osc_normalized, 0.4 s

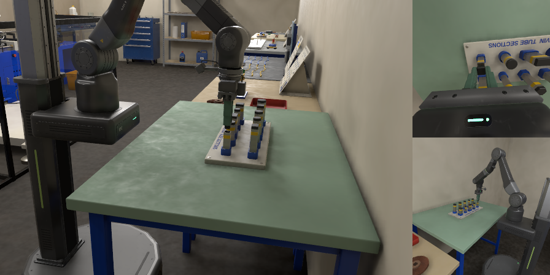R 544 -163 122, 0 0 -100, 2 100 0, 19. Base. Camera 664 -1194 431, -16 93 -33, 98 18 3

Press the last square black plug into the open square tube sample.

[-0.004, -0.001, -0.042, 0.000, 0.000, 0.000, 0.98, 0.000, 0.000, 0.000]
